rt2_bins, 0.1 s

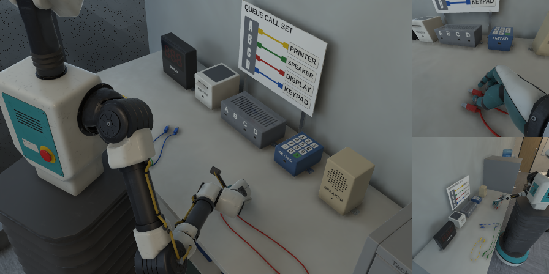R 348 -274 21, 23 58 -78, 93 -36 1, 13, tips 15 27 125, 15 67 126, 6 44 74, -10 40 66, -21 39 60. Base. Camera -533 -728 1119, 65 40 -65, 52 -85 0

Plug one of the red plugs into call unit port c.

0 128 128 126 128 128 128 221 128 128 128 128 128 128 128 128 128 128 128 128 128 128 128 128 128 128
